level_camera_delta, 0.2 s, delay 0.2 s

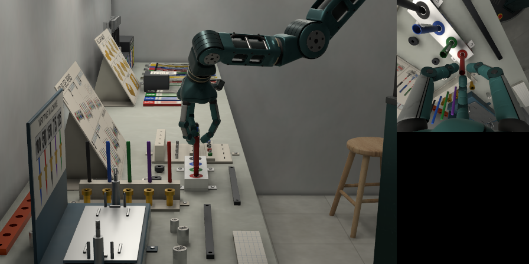R 0 427 1592, 0 100 0, 35 0 -94, 20, tips 0 -18 152, 15 9 152, -17 10 153. Base. Camera 564, 0 25 97, 100 -1 0

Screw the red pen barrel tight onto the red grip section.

R501500501499387500502t500499500i501500500m500500500 B500500500
